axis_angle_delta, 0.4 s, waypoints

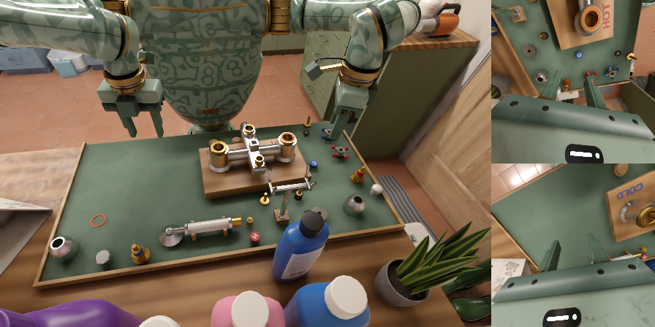R 434 -158 1047, -1 1 -100, 14 99 0, 51. L 506 267 1070, -1 -1 -100, -91 41 0, 44. Base. Camera 892 -19 1440, -63 13 -76, 17 98 3

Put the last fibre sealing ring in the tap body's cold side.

right position: 10.5 -10.6 -7.5; rotation: -0.01 -0.02 -1.00 9.5
left position: 1.2 1.8 1.2; rotation: 0.89 -0.46 0.05 0.4
base: 0.0 0.0 0.0
